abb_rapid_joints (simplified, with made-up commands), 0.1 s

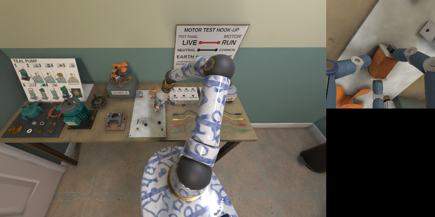R joints 43 51 39 99 -16 40 -83, 542 -42 841, 6 33 -94, 17 93 33, 45, tips 0 -25 143, 31 11 145, -32 12 146. Torso joints 534. Camera 10 124 1550, 56 -21 -80, -36 -93 0
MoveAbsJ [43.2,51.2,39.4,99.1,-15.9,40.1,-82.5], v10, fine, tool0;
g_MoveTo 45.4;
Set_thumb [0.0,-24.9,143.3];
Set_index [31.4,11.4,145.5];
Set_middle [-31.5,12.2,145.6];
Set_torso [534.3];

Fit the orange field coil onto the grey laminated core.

MoveAbsJ [42.9,47.0,39.9,102.5,-13.6,38.6,-78.2], v200, fine, tool0;
g_MoveTo 30.4;
Set_thumb [0.0,-25.6,143.3];
Set_index [16.2,9.2,141.7];
Set_middle [-16.2,9.6,141.7];
